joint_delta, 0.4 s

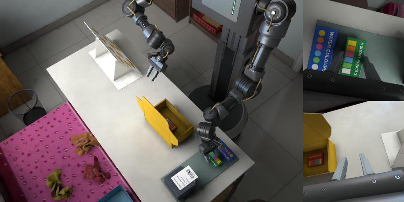R joints 49 33 -93 114 -50 -81 146, 461 -181 177, 64 -6 -76, -10 -100 0, 34. L joints 22 8 -20 57 31 -76 67, 537 368 39, 6 37 -93, 99 -15 0, 51. Torso joints 937. Base. Camera 1098 642 1522, -33 -43 -84, -72 69 -7

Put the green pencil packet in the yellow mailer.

R501500499500501500500500 L476546434657518402441498 B500500500
